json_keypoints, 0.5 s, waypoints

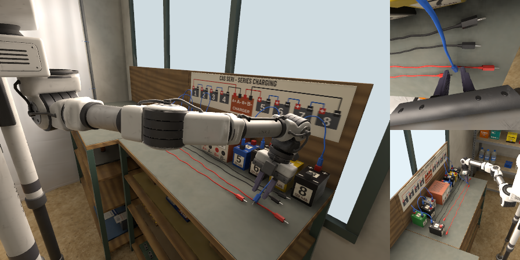R 704 -396 43, -23 15 -96, 9 -98 -18, 25. Base. Camera 236 -636 410, 59 74 -33, 79 -61 4
{"arm": {"points": [731.6, -414.1, 158.5, 702.1, -373.5, 47.2, 706.2, -418.1, 39.2]}, "base": [0.0, 0.0, 0.000]}

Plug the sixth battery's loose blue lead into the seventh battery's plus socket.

{"arm": {"points": [727.8, -410.7, 142.4, 698.2, -371.1, 30.7, 702.2, -415.7, 23.1]}, "base": [0.1, 0.0, 0.000]}
